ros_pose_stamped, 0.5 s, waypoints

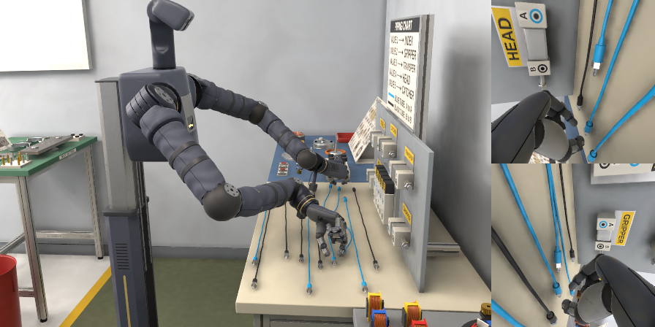R 555 -261 33, 3 -77 -64, 100 -1 7, 8, tips 15 30 125, 15 63 125, 6 43 74, -10 40 66, -22 39 60. L 615 369 32, 12 76 -64, -99 9 -7, 8, tips 15 -30 124, 15 -63 125, 6 -44 74, -10 -40 66, -22 -39 60. Base. Camera 473 -1475 604, -12 96 -26, 99 11 -3
right_pose: {position: {x: 0.5553, y: -0.2607, z: 0.0331}, orientation: {x: 0.655, y: 0.625, z: -0.280, w: 0.320}}
right_gripper: {position: 0.0077}
right_thumb: {thumb_x: 0.0148, thumb_y: 0.0305, thumb_z: 0.1247}
right_index: {index_x: 0.0154, index_y: 0.0630, index_z: 0.1253}
right_middle: {middle_x: 0.0061, middle_y: 0.0434, middle_z: 0.0742}
right_ring: {ring_x: -0.0099, ring_y: 0.0400, ring_z: 0.0658}
right_little: {little_x: -0.0217, little_y: 0.0393, little_z: 0.0596}
left_pose: {position: {x: 0.6150, y: 0.3688, z: 0.0324}, orientation: {x: -0.622, y: 0.659, z: 0.260, w: 0.334}}
left_gripper: {position: 0.0080}
left_thumb: {thumb_x: 0.0149, thumb_y: -0.0303, thumb_z: 0.1242}
left_index: {index_x: 0.0152, index_y: -0.0630, index_z: 0.1252}
left_middle: {middle_x: 0.0062, middle_y: -0.0435, middle_z: 0.0740}
left_ring: {ring_x: -0.0097, ring_y: -0.0402, ring_z: 0.0657}
left_little: {little_x: -0.0217, little_y: -0.0390, little_z: 0.0596}
base: {forward: 0.0000, left: 0.0000, turn_left: 0.000}

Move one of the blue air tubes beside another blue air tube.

right_pose: {position: {x: 0.5573, y: -0.2604, z: 0.0051}, orientation: {x: 0.655, y: 0.625, z: -0.279, w: 0.321}}
right_index: {index_x: 0.0148, index_y: 0.0635, index_z: 0.1255}
right_middle: {middle_x: 0.0061, middle_y: 0.0432, middle_z: 0.0742}
right_ring: {ring_x: -0.0100, ring_y: 0.0400, ring_z: 0.0658}
right_little: {little_x: -0.0215, little_y: 0.0393, little_z: 0.0597}
left_pose: {position: {x: 0.6170, y: 0.3690, z: 0.0044}, orientation: {x: -0.622, y: 0.659, z: 0.260, w: 0.334}}
left_gripper: {position: 0.0081}
left_thumb: {thumb_x: 0.0148, thumb_y: -0.0302, thumb_z: 0.1247}
left_index: {index_x: 0.0146, index_y: -0.0637, index_z: 0.1256}
left_middle: {middle_x: 0.0062, middle_y: -0.0434, middle_z: 0.0746}
left_little: {little_x: -0.0215, little_y: -0.0387, little_z: 0.0590}
base: {forward: 0.0000, left: 0.0000, turn_left: -0.001}
